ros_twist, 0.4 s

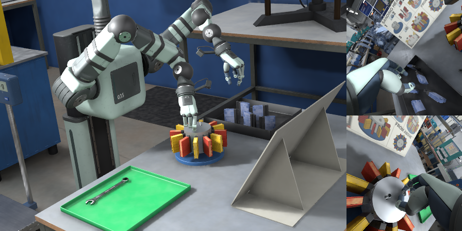R 457 -37 103, 1 0 -100, 65 -76 0, 4, tips 14 27 90, 15 49 92, 6 38 53, -8 36 47. L 447 246 180, 0 1 -100, -100 4 0, 14, tips 13 -21 104, 13 -57 105, 5 -37 63, -8 -28 56. Base. Camera 1416 -1276 784, -60 71 -37, 79 61 -9

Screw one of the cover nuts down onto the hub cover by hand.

right_twist: {linear: {x: 0.003, y: -0.003, z: -0.001}, angular: {x: -0.03, y: -0.01, z: 1.74}}
right_gripper: {position: 0.007}
right_thumb: {thumb_x: 0.000, thumb_y: -0.006, thumb_z: 0.000}
right_index: {index_x: -0.001, index_y: 0.010, index_z: -0.001}
right_middle: {middle_x: 0.000, middle_y: 0.000, middle_z: 0.000}
right_ring: {ring_x: 0.000, ring_y: 0.000, ring_z: 0.000}
left_twist: {linear: {x: -0.001, y: 0.000, z: 0.001}, angular: {x: 0.00, y: 0.00, z: 0.00}}
left_gripper: {position: 0.014}
left_thumb: {thumb_x: 0.000, thumb_y: 0.000, thumb_z: 0.000}
left_index: {index_x: 0.000, index_y: 0.000, index_z: 0.000}
left_middle: {middle_x: 0.000, middle_y: 0.000, middle_z: 0.000}
left_ring: {ring_x: 0.000, ring_y: 0.000, ring_z: 0.000}
cmd_vel: {linear: {x: 0.000, y: 0.000}, angular: {z: 0.000}}
